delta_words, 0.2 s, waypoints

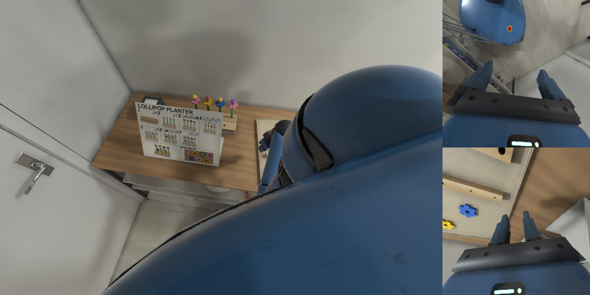R 212 741 424, -11 97 21, -89 0 -45, 30. L -238 751 -103, 0 100 0, -82 0 -58, 94. Base. Camera 864, 0 87 50, 100 0 0

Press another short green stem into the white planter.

R left 1 away 1 L right 0 tipaway 0 B472472500
